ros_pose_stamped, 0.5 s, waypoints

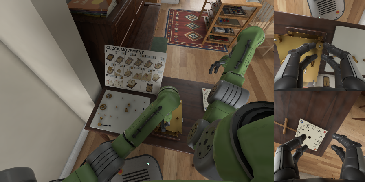R 461 -594 204, 0 0 -100, 100 0 0, 69, tips 18 -43 146, 18 43 147, -18 43 147, -18 -43 147. L 301 -181 115, 0 0 -100, 31 95 0, 17, tips 19 17 147, 18 -16 146, -18 -13 146, -18 12 145. Base. Camera 103 -18 746, 55 -12 -82, -21 -98 0
right_pose: {position: {x: 0.4614, y: -0.5937, z: 0.2043}, orientation: {x: -0.707, y: -0.707, z: -0.001, w: 0.000}}
right_gripper: {position: 0.0694}
right_thumb: {thumb_x: 0.0180, thumb_y: -0.0426, thumb_z: 0.1463}
right_index: {index_x: 0.0184, index_y: 0.0428, index_z: 0.1466}
right_middle: {middle_x: -0.0184, middle_y: 0.0430, middle_z: 0.1467}
right_ring: {ring_x: -0.0184, ring_y: -0.0432, ring_z: 0.1469}
left_pose: {position: {x: 0.3007, y: -0.1810, z: 0.1146}, orientation: {x: -0.157, y: -0.988, z: -0.001, w: 0.002}}
left_gripper: {position: 0.0170}
left_thumb: {thumb_x: 0.0187, thumb_y: 0.0167, thumb_z: 0.1470}
left_index: {index_x: 0.0184, index_y: -0.0163, index_z: 0.1463}
left_middle: {middle_x: -0.0184, middle_y: -0.0125, middle_z: 0.1455}
left_ring: {ring_x: -0.0184, ring_y: 0.0119, ring_z: 0.1453}
base: {forward: 0.0000, left: 0.0000, turn_left: 0.000}

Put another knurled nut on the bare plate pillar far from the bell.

right_pose: {position: {x: 0.4612, y: -0.5936, z: 0.2044}, orientation: {x: -0.707, y: -0.707, z: -0.001, w: 0.001}}
right_gripper: {position: 0.0695}
right_index: {index_x: 0.0184, index_y: 0.0430, index_z: 0.1466}
right_middle: {middle_x: -0.0184, middle_y: 0.0430, middle_z: 0.1468}
right_ring: {ring_x: -0.0184, ring_y: -0.0437, ring_z: 0.1468}
left_pose: {position: {x: 0.2858, y: -0.1933, z: 0.1144}, orientation: {x: -0.676, y: -0.737, z: -0.002, w: -0.001}}
left_gripper: {position: 0.0020}
left_thumb: {thumb_x: 0.0178, thumb_y: 0.0126, thumb_z: 0.1460}
left_index: {index_x: 0.0194, index_y: -0.0119, index_z: 0.1455}
left_middle: {middle_x: -0.0184, middle_y: -0.0119, middle_z: 0.1456}
left_ring: {ring_x: -0.0184, ring_y: 0.0115, ring_z: 0.1455}
base: {forward: 0.0000, left: 0.0001, turn_left: 0.000}
